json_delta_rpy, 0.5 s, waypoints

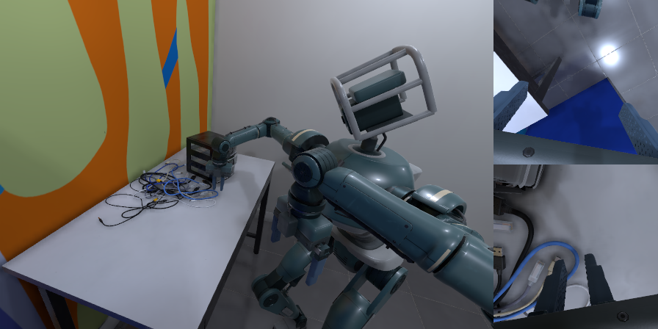R 281 -473 40, 0 0 -100, -82 57 0, 23. L 368 125 240, 0 0 -100, 0 100 0, 110. Camera 658 380 618, -47 -77 -43, -87 47 10

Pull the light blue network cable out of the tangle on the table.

{"right": {"position": {"x": 0.1, "y": -0.1, "z": -30.1}}, "left": {"position": {"x": 0.2, "y": -0.2, "z": 0.2}}}
